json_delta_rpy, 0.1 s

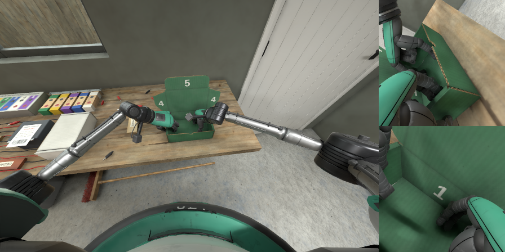R 493 -34 17, -4 13 -99, 97 25 -1, 43, tips 15 19 124, 23 77 125, 7 76 123, -10 41 60, -21 41 54. L 460 110 31, 28 1 -96, -12 99 -2, 19, tips 16 -36 123, 23 -71 125, 6 -70 125, -10 -41 61, -21 -40 55. Base. Head 1 50. Camera 93 0 533, 62 1 -79, 2 -100 0

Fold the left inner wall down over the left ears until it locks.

{"right": {"grip": 0.48, "ring": {"ring_x": 0.0, "ring_y": -1.1, "ring_z": 1.1}, "little": {"little_x": 0.0, "little_y": -0.8, "little_z": 1.2}}, "left": {"grip": 0.04, "thumb": {"thumb_x": -0.1, "thumb_y": -1.2, "thumb_z": 0.0}, "index": {"index_x": 0.0, "index_y": 1.1, "index_z": 0.0}}}
